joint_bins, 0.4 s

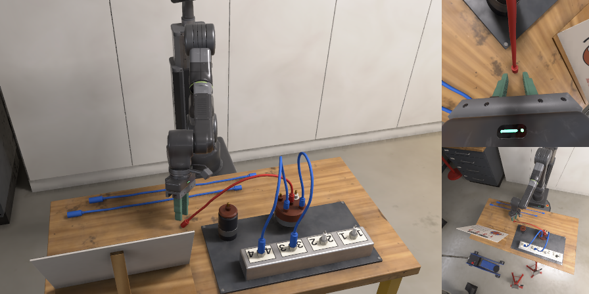R joints 11 22 90 -1 50 -66, 541 -160 43, 31 -7 -95, 78 -55 30, 31. Torso joints 233. Base. Camera 1556 -281 1043, -78 19 -59, 23 97 0

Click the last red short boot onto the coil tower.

126 139 122 131 130 121 72 128 128 128 128
